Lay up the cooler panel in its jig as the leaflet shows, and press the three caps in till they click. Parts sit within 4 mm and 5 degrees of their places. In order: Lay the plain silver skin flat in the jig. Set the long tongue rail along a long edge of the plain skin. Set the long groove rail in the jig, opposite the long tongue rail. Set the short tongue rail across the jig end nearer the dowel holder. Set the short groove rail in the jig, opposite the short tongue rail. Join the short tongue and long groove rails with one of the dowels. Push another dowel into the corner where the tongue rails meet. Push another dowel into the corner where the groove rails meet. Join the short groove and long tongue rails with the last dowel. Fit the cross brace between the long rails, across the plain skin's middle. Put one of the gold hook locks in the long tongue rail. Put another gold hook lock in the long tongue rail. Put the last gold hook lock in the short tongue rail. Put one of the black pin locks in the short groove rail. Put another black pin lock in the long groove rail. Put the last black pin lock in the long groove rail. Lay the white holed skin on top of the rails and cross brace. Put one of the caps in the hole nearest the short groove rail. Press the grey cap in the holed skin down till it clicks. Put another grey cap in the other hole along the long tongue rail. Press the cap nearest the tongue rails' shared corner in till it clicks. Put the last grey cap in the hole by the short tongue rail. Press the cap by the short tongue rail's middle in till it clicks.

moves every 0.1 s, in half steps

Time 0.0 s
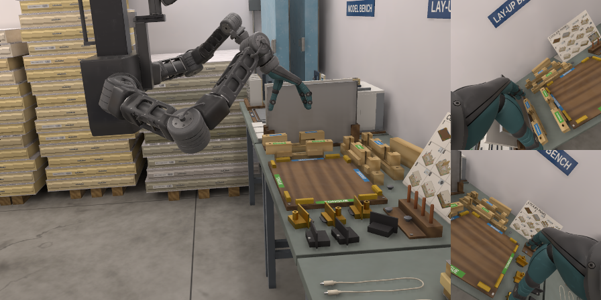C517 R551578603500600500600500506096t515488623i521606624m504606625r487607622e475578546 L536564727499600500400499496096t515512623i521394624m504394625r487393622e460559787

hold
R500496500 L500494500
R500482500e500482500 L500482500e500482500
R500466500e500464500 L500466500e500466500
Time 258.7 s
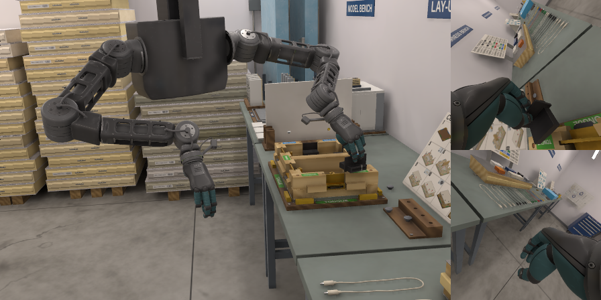C517 R483634537500600501534501406020t515529624i523565626m506564625r490540566e385568555 L603621596536592516459500591000t516462624i524447625m506447625r490457556e599552696

L531500561502436499500
L531500561502436499500
L532500562503436501500
L532500562501436502500
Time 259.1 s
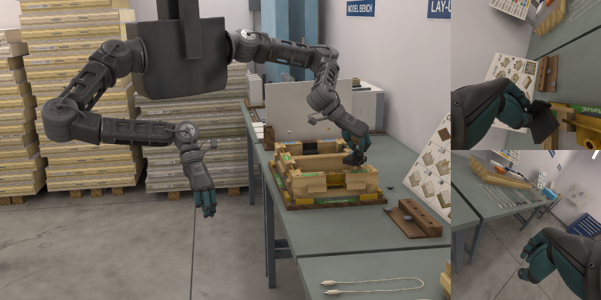C517 R483634537500600501534501406020t515529624i523565626m506564625r490540566e385568555 L610621610525591532421500562000t516462624i524447625m506447625r490457556e599553697

L534500562503436501500
L534500562503436501500
L532500562502436499500e501496502
L530502559502444499500e501494502
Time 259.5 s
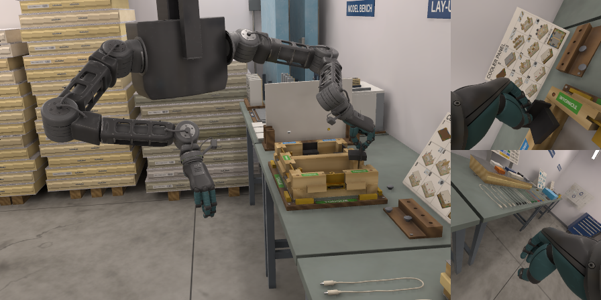C517 R483634537500600501534501406020t515529624i523565626m506564625r490540566e385568555 L616621624507591540402500518000t516462624i524447625m506447625r490457556e599553698

L519510538500462500500e500498500
L508516518500480500500
L503514507500492500500
L504510505503496501500
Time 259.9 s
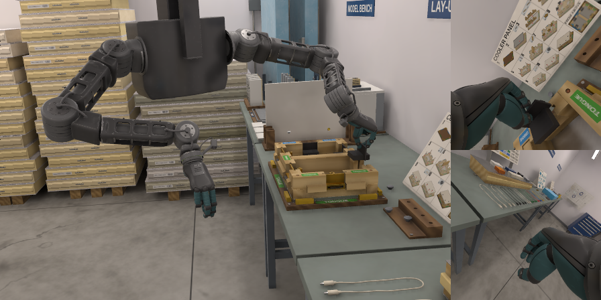C517 R483634537500600501534501406020t515529624i523565626m506564625r490540566e385568555 L619623630499591541400500499000t516462624i524447625m506447625r490457556e599553698

hold
L500502500500498500500
hold
hold
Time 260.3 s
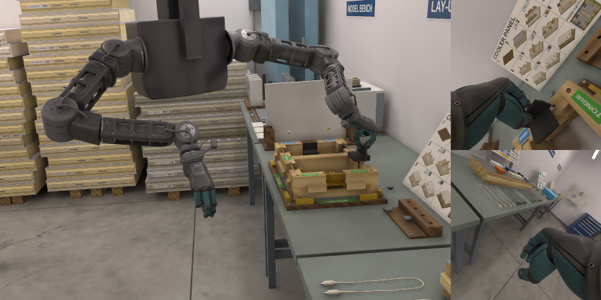C517 R483634537500600501534501406020t515529624i523565626m506564625r490540566e385568555 L619624630499591541400500497000t516462624i524447625m506447625r490457556e599553697

hold
L501508502501502497500
L501518502502504495500
L500520500
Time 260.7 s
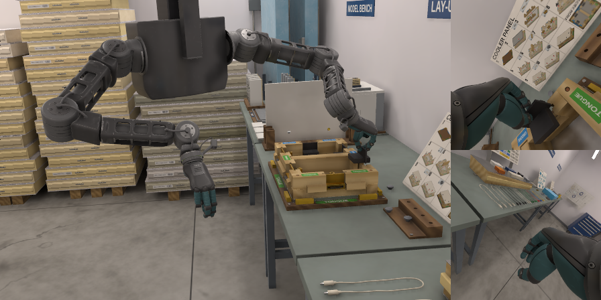C517 R483634537500600501534501406020t515529624i523565626m506564625r490540566e385568555 L619626630501591542400502499000t516462624i524447625m506447625r490457556e598554697

L500514500501502497500
L502510499
L500510500
L500508500
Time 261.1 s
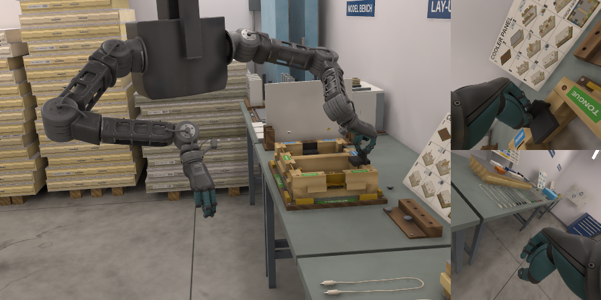C517 R484634537500600501534501406020t515529624i523565626m506564625r490540566e385568555 L619629630502591542400503499000t516462624i524447625m506447625r490457556e598555696

L500504500
hold
L500500500
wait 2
L500512500
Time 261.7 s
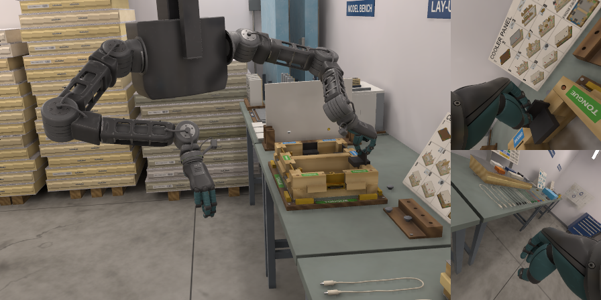C517 R484634537500600501534501406020t515529624i523565626m506564625r490540566e385568555 L619629630502591542400503499000t516462624i524447625m506447625r490457556e598556696

L500524500
L500538500
L500544500498500501500
L499536498
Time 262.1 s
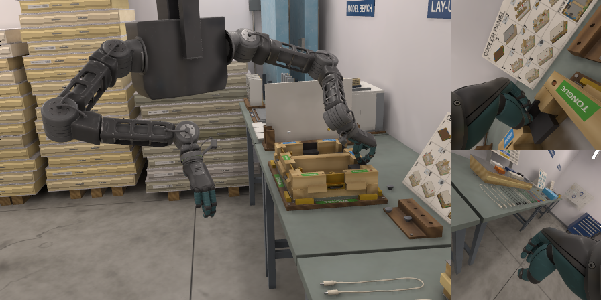C517 R483634537500600501534501406020t515529624i523565626m506564625r490540566e385568555 L619638630502591542400502499000t516462624i524447625m506447625r490457556e597559695

L500524500
L500514500
L500508500
L500504500
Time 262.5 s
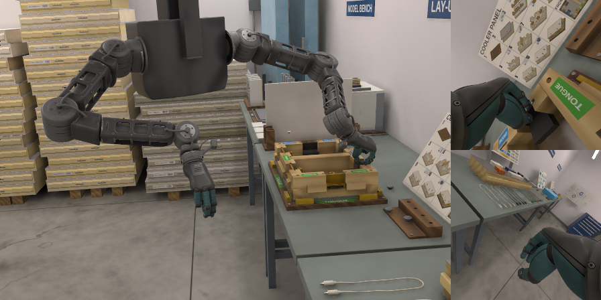C517 R484634537500600501534501406020t515529624i523565626m506564625r490540566e385568555 L619641630502591542400502499000t516462624i524447625m506447625r490457556e597560694

L500502500t502486495i497508497m499507497
Lt501495498i499503499m500502499
Lt500501500i500499500m500499500
Lt500503500i501497500m500497500
Lt500505500i501495500m500495500
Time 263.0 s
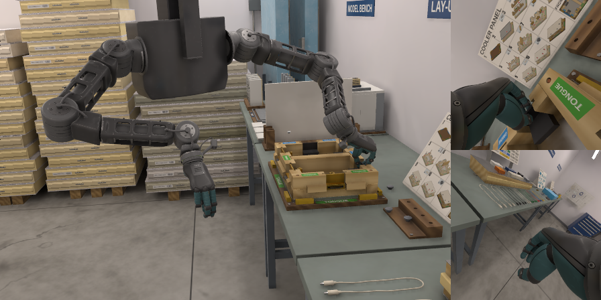C517 R484634537500600501534501406020t515529624i523565626m506564625r490540566e385568555 L619641630502591542400502499003t515463624i524446625m506446626r490457556e597560694

Lt500509500i501489500m500488500r500502504
Lt500506500i500492500m500491500r500503506
Li499495500m500495500r500503507
Lr500501506
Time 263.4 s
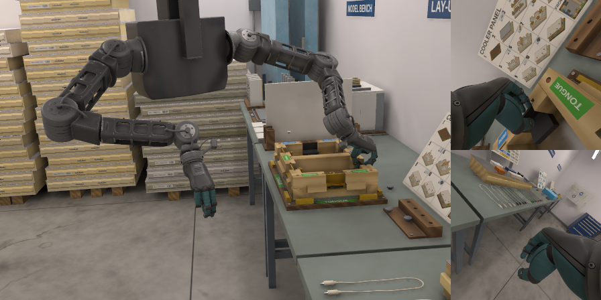C517 R484634537500600501534501406020t515529624i523565626m506564625r490540566e385568555 L619641630502591542400502499020t515471624i524436625m506435625r490460562e597560694

hold
hold
hold
L500480500r500500501
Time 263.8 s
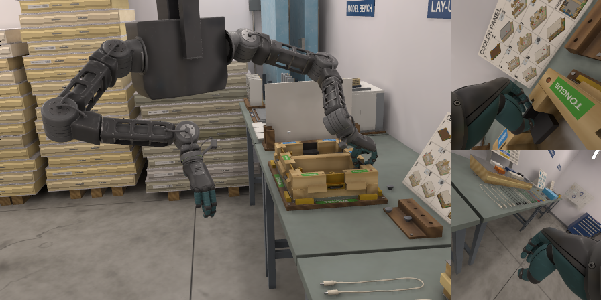C517 R484634537500600501534501406020t515529624i523565626m506564625r490540566e385568555 L619641630502591542400502499020t515471624i524436625m506435625r490460565e597560694

L500462500
L500454500
L500458500
L500472500
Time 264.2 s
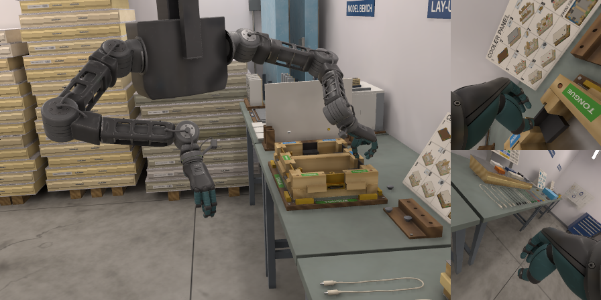C517 R484634537500600501534501406020t515529624i523565626m506564625r490540566e385568555 L619631630502591541400502499020t515471624i524436625m506435625r490460566e598557696

hold
hold
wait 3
Lt499504502i500494502m500498501r500500501
Lt499516503i500480503m500487502r500502513
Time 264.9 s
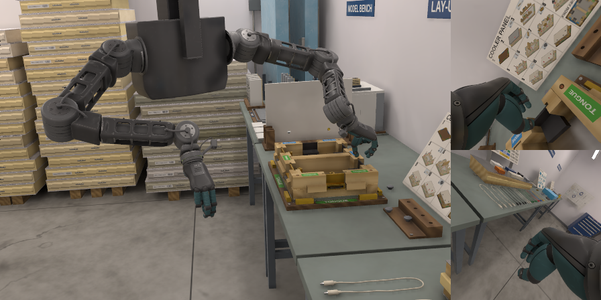C517 R484634537500600501534501406020t515529624i523565626m506564625r490540566e385568555 L619631630502591542400502499026t515474625i524432627m506434626r490460567e598556696

Lt500530501i498469501m499477503r498489539
Lt501534498i497470498m498466500r497453553
Lt501526496i497478496m498475499r497435540
Li499489497m499482497r500452516
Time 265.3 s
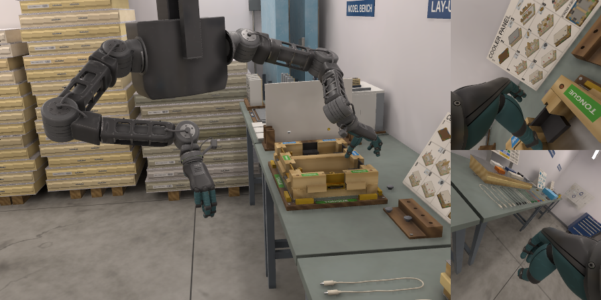C517 R484634537500600501534501406020t515529624i523565626m506564625r490540566e385568555 L619631630502591542400502499096t515510624i521397625m504400627r487409624e598556696

Lr501475500
Lr500490498
hold
L501500497
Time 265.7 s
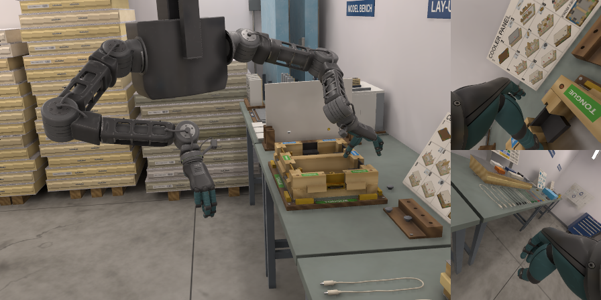C517 R484634537500600501534501406020t515529624i523565626m506564625r490540566e385568555 L619631630502591542400502499096t515512623i521394624m504394626r487394622e598556696

L502498495499500498500
L504496489498502496500
L508494483498504495500
L510490478497506493500
